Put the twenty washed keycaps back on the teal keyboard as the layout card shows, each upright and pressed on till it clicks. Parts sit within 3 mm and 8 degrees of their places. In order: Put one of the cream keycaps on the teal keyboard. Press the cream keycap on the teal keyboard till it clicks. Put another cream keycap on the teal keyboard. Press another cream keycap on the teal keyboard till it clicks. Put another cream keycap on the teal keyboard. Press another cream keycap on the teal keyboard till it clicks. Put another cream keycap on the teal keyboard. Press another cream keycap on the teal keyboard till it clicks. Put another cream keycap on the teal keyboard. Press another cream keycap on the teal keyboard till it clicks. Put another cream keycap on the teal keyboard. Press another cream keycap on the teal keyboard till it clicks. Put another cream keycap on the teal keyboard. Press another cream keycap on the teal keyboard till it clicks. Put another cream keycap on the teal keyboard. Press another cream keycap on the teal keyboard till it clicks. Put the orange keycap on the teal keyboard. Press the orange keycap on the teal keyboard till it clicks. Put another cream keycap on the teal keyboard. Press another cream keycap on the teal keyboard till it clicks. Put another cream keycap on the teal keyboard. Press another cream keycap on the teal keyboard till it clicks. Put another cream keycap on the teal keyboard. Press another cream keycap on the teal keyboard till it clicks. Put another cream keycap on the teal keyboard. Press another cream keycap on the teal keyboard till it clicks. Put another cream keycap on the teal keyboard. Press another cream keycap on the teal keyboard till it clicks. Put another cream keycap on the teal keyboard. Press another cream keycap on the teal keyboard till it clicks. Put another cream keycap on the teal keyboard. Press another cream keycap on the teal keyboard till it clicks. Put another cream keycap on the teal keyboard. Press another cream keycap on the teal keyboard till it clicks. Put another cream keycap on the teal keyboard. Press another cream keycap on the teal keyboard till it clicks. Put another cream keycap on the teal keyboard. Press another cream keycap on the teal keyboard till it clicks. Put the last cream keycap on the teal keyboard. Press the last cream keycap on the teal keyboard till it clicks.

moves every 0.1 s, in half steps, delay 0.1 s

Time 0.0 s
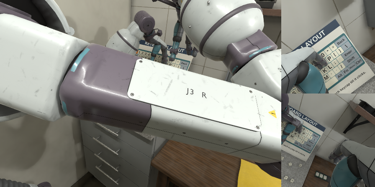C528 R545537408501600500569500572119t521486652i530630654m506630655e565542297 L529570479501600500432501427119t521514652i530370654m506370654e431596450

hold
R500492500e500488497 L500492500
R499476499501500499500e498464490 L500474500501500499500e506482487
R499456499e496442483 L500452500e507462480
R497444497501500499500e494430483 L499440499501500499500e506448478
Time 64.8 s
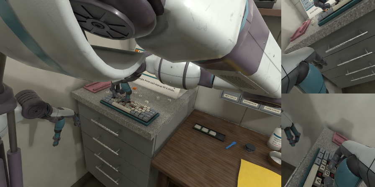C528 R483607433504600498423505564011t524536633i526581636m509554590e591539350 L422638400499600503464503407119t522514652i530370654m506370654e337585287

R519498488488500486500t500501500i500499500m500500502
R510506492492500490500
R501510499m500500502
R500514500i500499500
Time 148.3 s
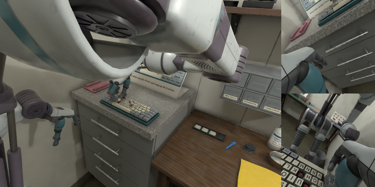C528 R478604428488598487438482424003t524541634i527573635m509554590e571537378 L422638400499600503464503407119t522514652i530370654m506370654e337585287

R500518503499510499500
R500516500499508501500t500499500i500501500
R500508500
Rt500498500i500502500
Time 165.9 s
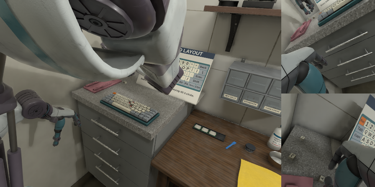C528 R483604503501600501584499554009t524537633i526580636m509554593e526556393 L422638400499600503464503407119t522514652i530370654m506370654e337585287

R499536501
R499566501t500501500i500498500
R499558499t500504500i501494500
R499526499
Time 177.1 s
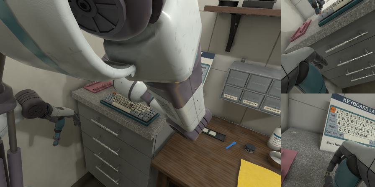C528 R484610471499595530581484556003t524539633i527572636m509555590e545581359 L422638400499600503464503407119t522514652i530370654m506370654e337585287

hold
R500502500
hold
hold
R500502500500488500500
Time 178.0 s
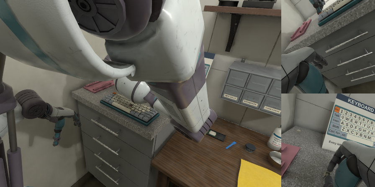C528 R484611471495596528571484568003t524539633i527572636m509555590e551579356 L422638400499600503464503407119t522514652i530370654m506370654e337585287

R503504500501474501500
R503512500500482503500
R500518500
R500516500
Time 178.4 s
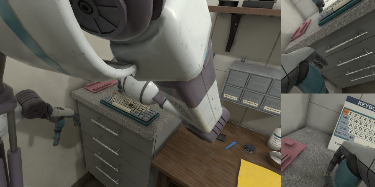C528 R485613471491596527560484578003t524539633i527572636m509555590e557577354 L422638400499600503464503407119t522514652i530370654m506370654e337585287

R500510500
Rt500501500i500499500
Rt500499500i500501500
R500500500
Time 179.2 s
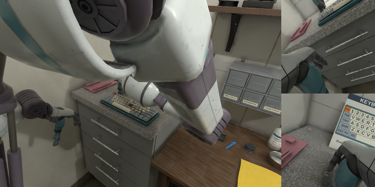C528 R485615471490596527560484578006t524537633i527574636m509555590e557577353 L422638400499600503464503407119t522514652i530370654m506370654e337585287

Rt500496500
Rt500499500
R500498500t500501500
R500488500
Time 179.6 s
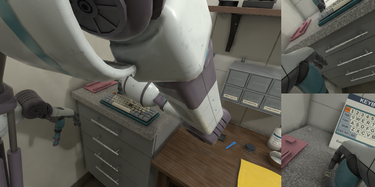C528 R485615471490596527560484578014t524534633i526582635m509555592e557577353 L422638400499600503464503407119t522514652i530370654m506370654e337585287

R500476500t500501500
R500466500e506488511
R500464500m499500501e508486512
R500478500
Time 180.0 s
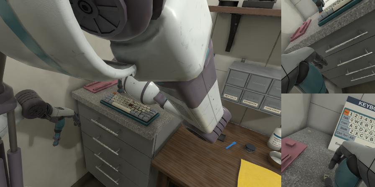C528 R485609471490596527560484578013t524535633i526582635m509555592e558575355 L422638400499600503464503407119t522514652i530370654m506370654e337585287

R500494500
hold
hold
R499478531498488496500t500501500i500498500
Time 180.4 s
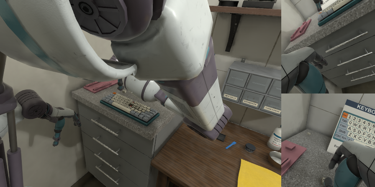C528 R484607471490596526559484579013t524535633i526582635m508554593e558575355 L422638400499600503464503407119t522514652i530370654m506370654e337585287

R499460567497472489500i500499500
R501468600494458483500m500500498e509434570
R500492619493448481500t500502500i500498500m501500500e504426576
R501498630498444479500t500500499i500499500m500500499e494426578
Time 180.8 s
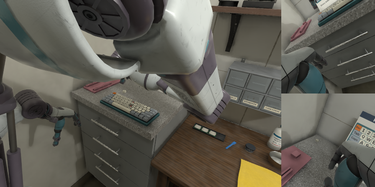C528 R485602490496598520533482593011t524536633i526581635m508554592e558562369 L422638400499600503464503407119t522514652i530370654m506370654e337585287

R501498630500444479500m500500499e483428576
R501500627502442480500t500501500i500499500m500500501e473430575
R501498627505442480500t501500500m501500500e464430575
R500502622509446481500t500500501m500500499e455434570
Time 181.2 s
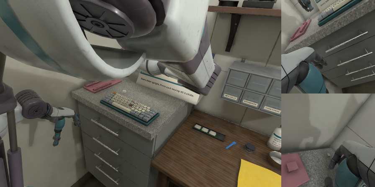C528 R485601518505598519488481597010t524536633i526579635m509554592e552546387 L422638400499600503464503407119t522514652i530370654m506370654e337585287

R500502613510450482500t500499500m500500501
R502500596511456485500t500501500
R502502578509464490500
R503506568510470492500
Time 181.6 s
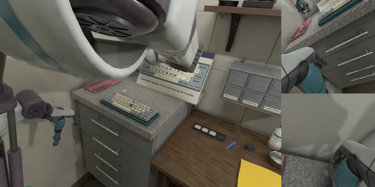C528 R485602539509596527455480587010t524536633i526579635m509554593e539535400 L422638400499600503464502407119t522514652i530370654m506370654e337585287

R503508556508476494500
R502512545507482495500
R501512525506488497500
R500506508503496497500
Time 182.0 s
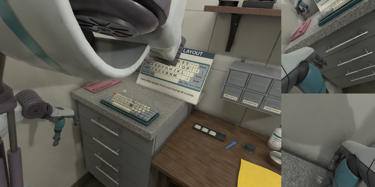C528 R485604549508594532442478578009t524537633i526579635m509554593e525534405 L422638400499600503464502407119t522514652i530370654m506370654e337585287

hold
hold
hold
hold
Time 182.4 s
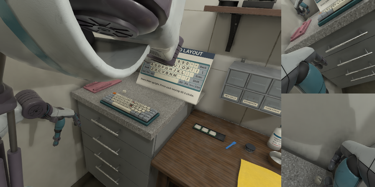C528 R486604549509594533442478578009t524537633i526579635m509554593e525534405 L422638400499600503464503407119t522514652i530370654m506370654e337585287

R499502501
hold
R500502500
hold
hold
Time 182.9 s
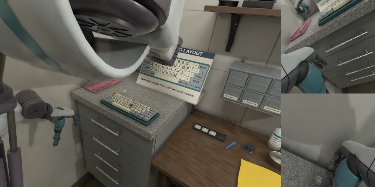C528 R486604549509594533442478578009t524537633i526579635m509554593e525534405 L422638400499600503464503407119t522514652i530370654m506370654e337585287

hold
R500534500
R500564500t500501500i500498500
R497558500501502501500t500504500i501495500
R500524503
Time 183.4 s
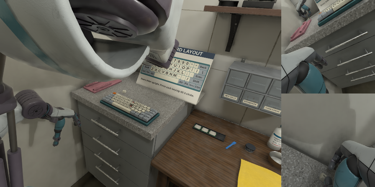C528 R485613549509594532442478578008t525537633i526578635m509554593e518538405 L422638400499600503464502407119t522514652i530370654m506370654e337585287

R503506500t500504500i501495500
Ri500495500
R500504500t500497500i499500500
Rt500498500i500500499m500500499
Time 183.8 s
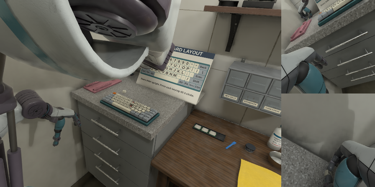C528 R486614549509594533442477578002t524541633i527573636m509554593e517538405 L422638400499600503464503407119t522514652i530370654m506370654e337585287

Rm500500498
Rt500500501i500498500m500500497
hold
hold
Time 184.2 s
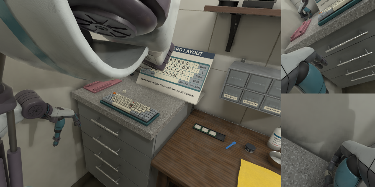C528 R485614550509594533442478579003t524540632i527573635m509554591e517538405 L422638400499600503464503407119t522514652i530370654m506370654e337585287

R501482501
R503462497e544478499
R505444477500498500500t500502500e584474487
R507444450500496500500e612480472
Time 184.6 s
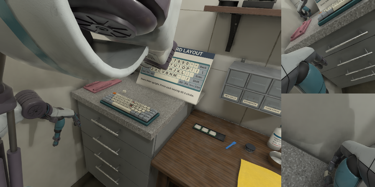C528 R486608549509594534442478578003t524540633i527572636m509554590e527535404 L422638400499600503464503407119t522514652i530370654m506370654e337585287

R512466419499494501500e626494453
R513484396499492501500e629504438
R514500380499490501500i500498499
R514502375497490503500
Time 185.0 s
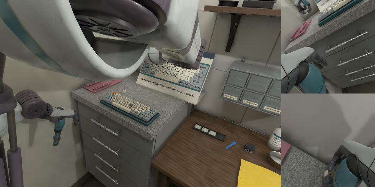C528 R488602531508593535439477576002t524540634i527573636m509554590e554535391 L422638400499600503464503407119t522514652i530370654m506370654e337585287

R514498375497490503500
R514500375496488502500
R514502375497488500500e580502421
R515502376497490500500e575500420
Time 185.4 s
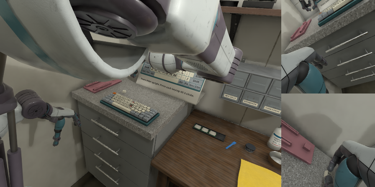C528 R491602504505594535433477571002t524540634i527572636m509554590e574539373 L422638400499600503464503407119t522514652i530370654m506370654e337585287

R515500376497490503500e570500417
R514502375497490503500e565498416
R515498376497490500500
R514502375497490500500
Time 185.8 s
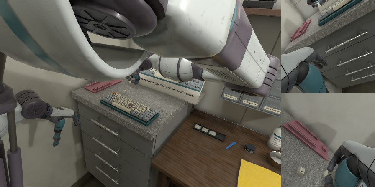C528 R494602476502594535428477566002t524540634i527572636m509554590e588539354 L422638400499600503464503407119t522514652i530370654m506370654e337585287

R514502378497490500500
R514502378497490500500
R513500385499490501500
R512500397499492501500
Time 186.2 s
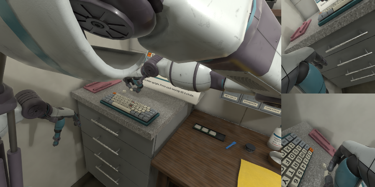C528 R497602450500594535424477561002t524540634i527572636m509554590e598537335 L422638400499600503464503407119t522514652i530370654m506370654e337585287

R510504420497494500500e526478445
R507510444497494500500
R504510471
R501508490
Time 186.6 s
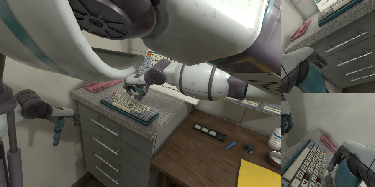C528 R498603434498594535421477557002t524540634i527572636m509554590e602534325 L422638400499600503464503407119t522514652i530370654m506370654e337585287

hold
hold
hold
hold
hold
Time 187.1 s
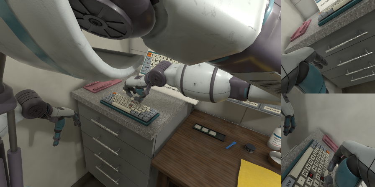C528 R498604433498594534421478557002t524540634i527572636m509554590e602534325 L422638400499600503464503407119t522514652i530370654m506370654e337585287

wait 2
R501508499500504500500i500499500
R503516500500508500500t500501500
R500514500500508500500t500499500i500501500
R500508500
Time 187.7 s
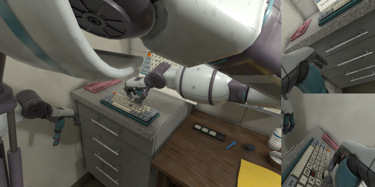C528 R499606433500594534424478561003t524540634i527573636m509554590e601538324 L422638400499600503464502407119t522514652i530370654m506370654e337585287

R500504500500500500500t500498500i500502500
R500502500t500498500
Rt500496500i499504500
Rt500495500
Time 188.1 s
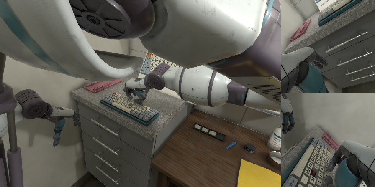C528 R499607433500594534424478561006t523539633i527575636m509554590e601538324 L422638400499600503464503407119t522514652i530370654m506370654e337585287

Rt500495500
Rt501496501
R500502500496500499500t501496501
R508500497476502494500
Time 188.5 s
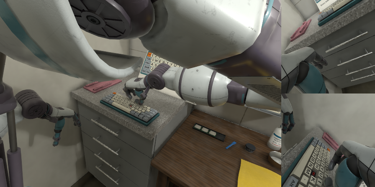C528 R499607433500594533424479561011t524535633i526577636m509554590e601537324 L422638400499600503464503407119t522514652i530370654m506370654e337585287

R517498494456506489500
R518496495445506486500t500500501i500501500
R517498494445504486500t500504500i500502500m500500502
R511502497466502490500t500505499
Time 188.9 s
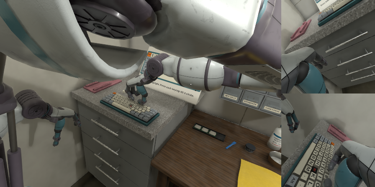C528 R503607430509600498426509567012t524534634i526578636m509554590e600529339 L422638400499600503464503407119t522514652i530370654m506370654e337585287

R504510498i500501499m500500502
R501514496
R503518497
Ri500500501
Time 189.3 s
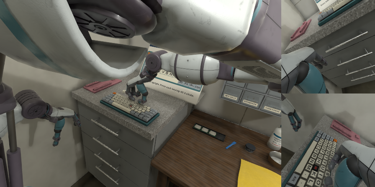C528 R503608430510599493426512566009t524537633i526579633m509554592e599529341 L422638400499600503464503407119t522514652i530370654m506370654e337585287

Ri500500502
hold
Ri499501503
R504510496i499502504
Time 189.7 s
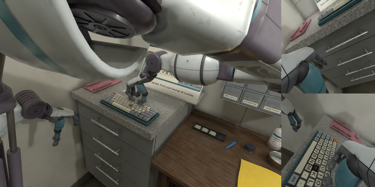C528 R503608430510599493426512566008t524538633i527578633m509554592e599529341 L422638400499600503464502407119t522514652i530370654m506370654e337585287

R504496496
R501480501i499502504
R491470525500498500500
R477468552503494503500i500499499
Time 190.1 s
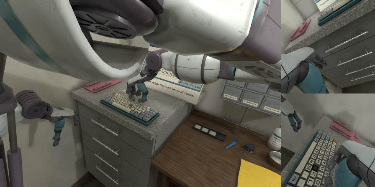C528 R503604432510599493426512566009t524538633i526580638m509554592e599528343 L422638400499600503464503407119t522514652i530370654m506370654e337585287

R463484580504490504500e468498568
R453496600505488507500
R450500609506488508500i500500499
R451502604508488510500
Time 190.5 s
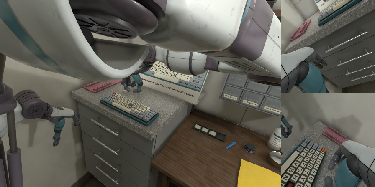C528 R493602452506600497420507560009t524537633i526579636m509554592e590529359 L422638400499600503464503407119t522514652i530370654m506370654e337585287

R457504596507488507500
R463510580506490505500
R473514559506492505500e462512539
R484516539504496504500
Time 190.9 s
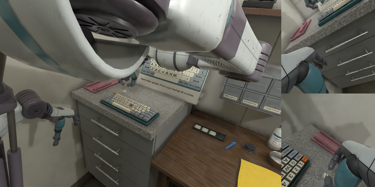C528 R485604470502600500415501553009t524537633i526579636m509554592e579532372 L422638400499600503464502407119t522514652i530370654m506370654e337585287

R494510519
hold
R501500499
hold
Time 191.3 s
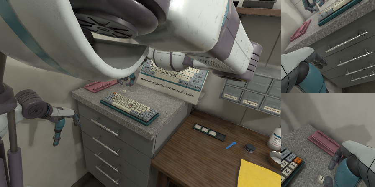C528 R484605472501600501415500553009t524537633i526579635m509554592e577533374 L422638400499600503464503407119t522514652i530370654m506370654e337585287

R500508500
R500536497
R498562496t500501500i500498500
R498552496t500504500i501495500
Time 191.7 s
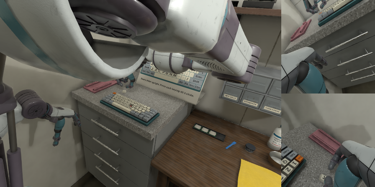C528 R483612472501600501415500553009t524537633i526579635m509554592e576537373 L422638400499600503464502407119t522514652i530370654m506370654e337585287

R499524499i501495500
R500508500t500504500i501495500
Rt500503500i501495500
Ri500498500
